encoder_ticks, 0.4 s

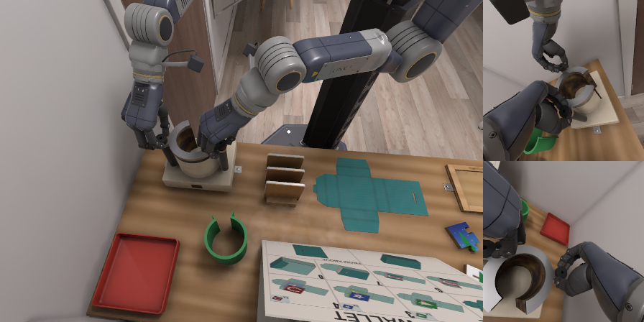R joints 29 46 -67 62 41 -49 -1, 614 -123 168, -1 -1 -100, 90 44 -1, 20, tips 16 30 124, 24 64 125, 6 65 125, -10 40 60, -21 40 54. L joints -25 20 3 78 7 -62 -13, 519 -12 168, -1 0 -100, -83 55 0, 20, tips 15 -31 124, 21 -66 125, 4 -66 125, -12 -62 122, -28 -64 109. Torso joints 743. Base. Camera 704 263 640, -33 -37 -86, -72 69 -2
2376,2567,1284,2753,2518,1494,2041,20,16,30,124,24,64,125,6,65,125,-10,40,60,-21,40,54,1767,2280,2081,2930,2128,1344,1899,20,15,-31,124,21,-66,125,4,-66,125,-12,-62,122,-28,-64,109,743,0,0,2048

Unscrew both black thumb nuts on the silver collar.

2349,2631,1312,2615,2852,1450,1543,5,16,47,118,22,55,122,6,56,121,-10,41,57,-21,41,52,1626,2279,2157,2933,1861,1332,2299,5,17,-48,119,20,-56,122,4,-62,124,-13,-62,122,-28,-64,109,743,0,0,2048
